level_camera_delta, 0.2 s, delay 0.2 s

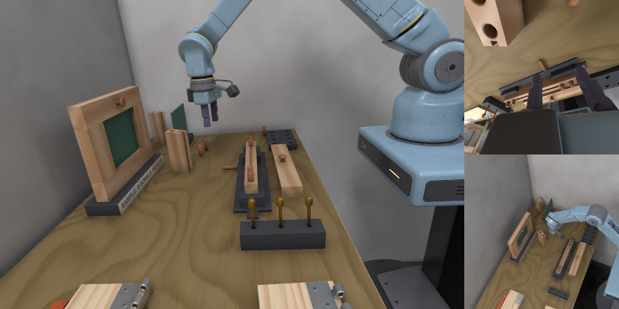R -85 189 733, 0 100 0, 32 0 95, 48. Base. Camera 328, -3 37 93, 100 9 0

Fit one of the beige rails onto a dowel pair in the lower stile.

R414481480499526501499 B500500500
